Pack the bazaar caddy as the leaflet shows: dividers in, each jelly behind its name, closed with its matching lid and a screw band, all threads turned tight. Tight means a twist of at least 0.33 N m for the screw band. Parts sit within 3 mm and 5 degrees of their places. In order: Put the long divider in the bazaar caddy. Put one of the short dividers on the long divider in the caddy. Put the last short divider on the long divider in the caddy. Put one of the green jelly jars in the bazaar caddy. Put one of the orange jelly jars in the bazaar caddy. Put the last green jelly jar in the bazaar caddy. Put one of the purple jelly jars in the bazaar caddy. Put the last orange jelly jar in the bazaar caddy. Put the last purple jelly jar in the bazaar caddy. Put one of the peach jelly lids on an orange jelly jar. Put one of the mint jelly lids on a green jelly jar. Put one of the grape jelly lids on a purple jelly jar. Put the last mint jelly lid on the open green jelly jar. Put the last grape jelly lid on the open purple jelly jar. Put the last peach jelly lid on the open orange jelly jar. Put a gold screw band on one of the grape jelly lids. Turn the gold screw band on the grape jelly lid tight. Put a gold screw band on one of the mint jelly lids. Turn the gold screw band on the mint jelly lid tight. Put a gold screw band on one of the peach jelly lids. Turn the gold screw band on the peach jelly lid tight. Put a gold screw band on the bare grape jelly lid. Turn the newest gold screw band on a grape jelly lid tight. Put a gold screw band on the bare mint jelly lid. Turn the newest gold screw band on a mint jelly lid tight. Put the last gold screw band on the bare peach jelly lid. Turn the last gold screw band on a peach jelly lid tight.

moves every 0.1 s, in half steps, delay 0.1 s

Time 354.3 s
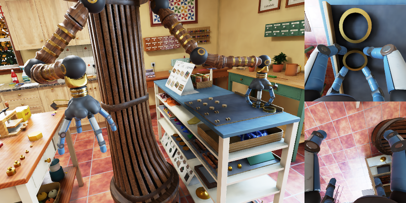C519 R427589407500600500574500568195t500390679i609500679m500609679r391500679e350525477 L670621537500600500448500414070t500545680i545500679m500455680r456500680e568532536

Lt500491497i490500496m500513496r511500496
Lt500490497i488500496m500514495r513500496
hold
hold
L499484503
L498466505500498500500
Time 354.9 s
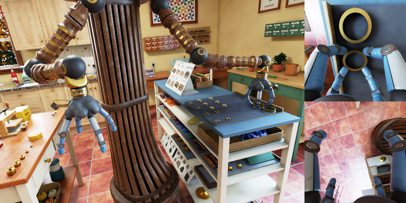C519 R427589407500600500574500568195t500390679i609500679m500609679r391500679e350525477 L670620537500600500448500414067t500543679i544500678m500456679r457500679e568532536

L491452522500494500500
L484446544500490500500
L473452571498482501500
L463464596499476503500
L458474614501472502500
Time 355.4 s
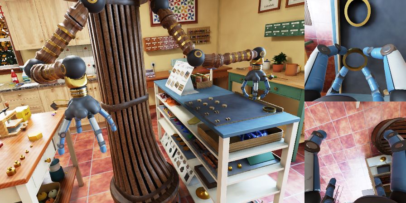C519 R427590407500600500574500568195t500390679i609500679m500609679r391500679e350525477 L666608549501600500458500409067t500543679i544500678m500456679r457500679e563535535

L456480620501470502500e483520520
L454482620499470503500e489516519
L454482619501470502500e494514523
L454482620501470502500
L454482620501470502500
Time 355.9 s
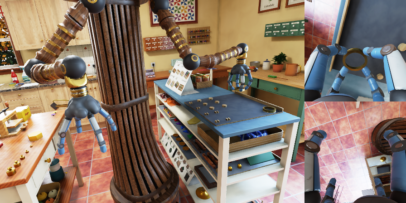C519 R427589407500600500574500568195t500390679i609500679m500609679r391500679e350525476 L654601580501600500484500401067t500543679i544500678m500456679r457500679e557541541

L453482621501470502500
L454480619501470502500
L454480619501470502500
L455482618501470502500
L455482618501470502500
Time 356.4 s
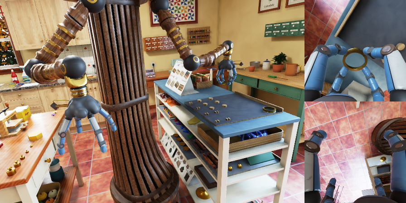C519 R427589407500600500574500568195t500390679i609500679m500609679r391500679e350525476 L641596613501600500513500401067t500543679i544500678m500456679r457500679e559544550

L455480618501470502500
L455480618500470500500
L454480616502470499500
L454480616503470501500e544488545
L454480616501472502500e550482551
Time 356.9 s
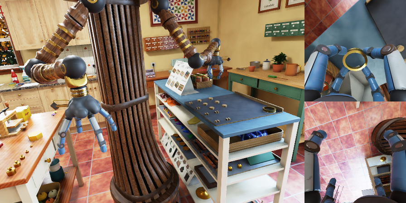C519 R427589407500600500574500568195t500390679i609500679m500609679r391500679e350525476 L629591645500600500541499409067t500543679i544500678m500456679r457500679e569543561

L454480616500472500500
L455480618502470499500
L455480618503470501500
L456480615503470501500
L454480616503470501500
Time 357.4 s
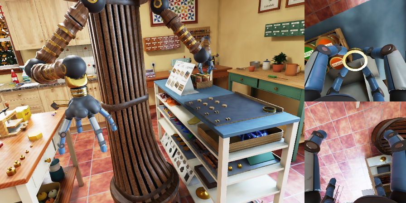C519 R428589407500600500574500568195t500390679i609500679m500609679r391500679e350525476 L616585677500600499565499424067t500543679i544500678m500456679r457500679e583537580

L454480616502472499500
L456482611504472498500
L459488603504474500500
L469500582503480501500
L479514557502486499500
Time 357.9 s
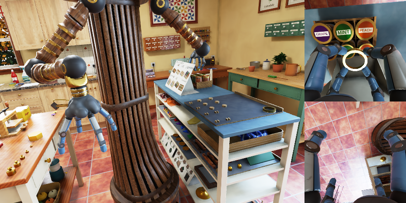C519 R428589407500600500574500568195t500390679i609500679m500609679r391500679e350525476 L605581707500600499583500444067t500543679i544500678m500456679r457500679e592528604

L489520528
L497516508504498500500
L500508500
L499502498
hold
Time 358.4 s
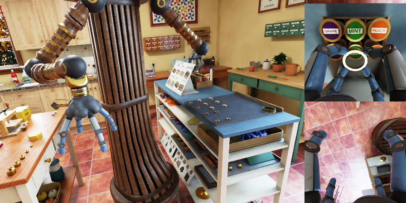C519 R428589407500600500574500568195t500390679i609500679m500609679r391500679e351525476 L603585713500600500586500448067t500543679i544500678m500456679r457500679e592527611

Li488499496r511501496
hold
hold
L497498499
hold
hold
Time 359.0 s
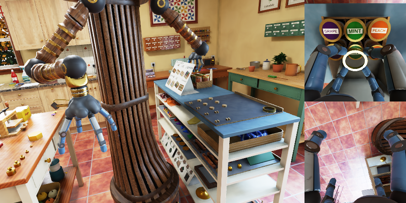C519 R428589407500600500574500568195t500390679i609500679m500609679r391500679e351525476 L603585713500600500585500448067t500543679i544500678m500456679r457500679e592527610

hold
L497508499
L496520500
L496532500
L496540500
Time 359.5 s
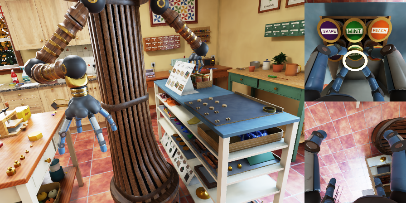C519 R428589407500600500574500568195t500390679i609500679m500609679r391500679e351525476 L602588713500600500585500448067t500543679i544500678m500456679r457500679e591528610

L497536499
L498528501
L498520501
L498516501
L497510499
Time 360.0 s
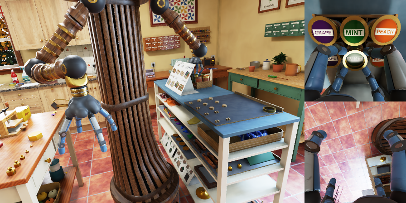C519 R428589407500600500574500568195t500390679i609500679m500609679r391500679e351525476 L602597712500600500585500448067t500543679i544500678m500456679r457500679e589530610

L496506500
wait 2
L498502501t500495498i494500498m500506498r506500498
Lt500499500i499500500m500500501r500500501
Lt500501500i501500500m500499500r499500500
Lt500502500i502500500m500499500r499500500
Lt500502500i502500500m500498500r498500500
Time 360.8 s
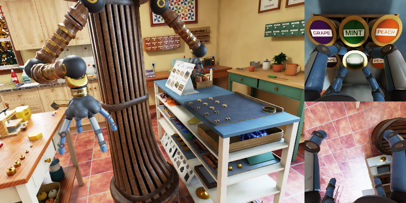C519 R428589407500600500574500568195t500390679i609500679m500609679r391500679e351525476 L602598712500600500585500448070t500545679i546500679m500455679r455500679e588530609

Lt500503500i503500500m500497500r497500500
hold
Lt500502500i501500500
Lr499500500
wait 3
L498492501
L498482501
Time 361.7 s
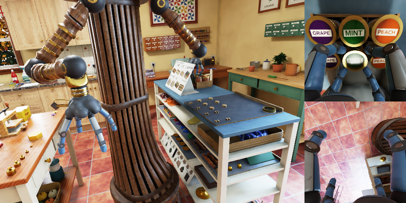C519 R428589407500600500574500568195t500390679i609500679m500609679r391500679e351525476 L602598712500600500585500448077t500548679i548500679m500452679r452500679e588530609

L497476499
L496474500
L496480502
hold
hold
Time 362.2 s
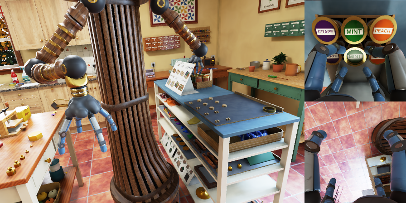C519 R428589407500600500574500568195t500390679i609500679m500609679r391500679e351525476 L602593712500600501585500448077t500548679i548500679m500452679r452500679e589529609

L498498501
hold
L498498501499476498500t500493499i495500500m500507499r506500499e518486500
L501496502499434498500t500488499i489500500m500513499r512500499
L501494502500408500500t500488500i488500500r512500500
L498496501499400503500t500498499i497500499m500503499r503500499
